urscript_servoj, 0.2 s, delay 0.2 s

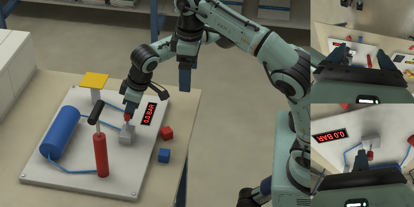R joints -23 53 28 54 -54 76 49, 490 87 93, 26 0 -97, 0 100 0, 0. L joints -23 3 6 71 -23 107 21, 293 173 333, 0 0 -100, 0 100 0, 94. Torso joints 273. Camera 123 1263 1144, 18 -75 -64, -98 -22 -1
servoj([-0.4011, 0.9210, 0.4924, 0.9477, -0.9459, 1.3315, 0.8631]) # right
rq_move(255) # right
servoj([-0.4090, 0.0557, 0.1046, 1.2335, -0.4035, 1.8651, 0.3704]) # left
rq_move(0) # left
set_torso([0.273])

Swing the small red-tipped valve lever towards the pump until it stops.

servoj([-0.4712, 0.9987, 0.4788, 0.8183, -0.9508, 1.3744, 0.8529]) # right
rq_move(254) # right
servoj([-0.4085, 0.0560, 0.1042, 1.2327, -0.4031, 1.8652, 0.3695]) # left
